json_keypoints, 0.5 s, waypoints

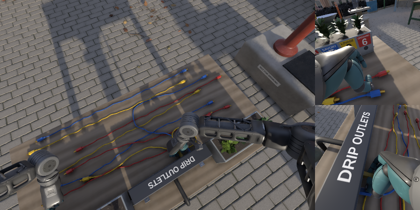R 273 -136 27, -27 -37 -89, -14 93 -35, 0, tips 13 37 103, 18 59 108, 6 46 63, -10 44 56. L 202 442 50, -10 38 -92, 97 23 -1, 14, tips 17 -26 106, 17 -68 107, 6 -43 74, -10 -40 66. Base. Camera 219 -11 793, 39 -8 -92, -19 -98 0
{"right": {"points": [305.4, -91.7, 133.9, 274.1, -145.7, 30.9, 271.3, -127.2, 23.9], "thumb": [12.9, 37.1, 103.3], "index": [18.2, 58.8, 107.7], "middle": [6.3, 45.6, 63.0], "ring": [-10.0, 43.6, 55.8]}, "left": {"points": [213.7, 396.0, 160.0, 218.8, 446.0, 49.7, 185.4, 438.2, 49.9], "thumb": [17.4, -26.1, 106.1], "index": [17.2, -67.6, 107.4], "middle": [6.4, -43.3, 74.1], "ring": [-10.0, -40.3, 66.1]}, "base": [0.0, 0.0, 0.000]}

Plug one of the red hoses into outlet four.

{"right": {"points": [310.8, -90.5, 134.0, 279.6, -144.3, 30.9, 276.8, -125.8, 24.0], "thumb": [21.2, 59.7, 89.0], "index": [24.4, 32.5, 88.8], "middle": [6.3, 45.6, 62.0], "ring": [-10.0, 43.6, 55.9]}, "left": {"points": [210.5, 394.9, 159.2, 215.3, 444.7, 48.9, 182.1, 437.0, 49.2], "thumb": [17.5, -26.2, 106.1], "index": [17.1, -68.0, 107.1], "middle": [6.5, -43.3, 74.2], "ring": [-10.1, -40.9, 65.7]}, "base": [-0.4, -0.2, -0.001]}
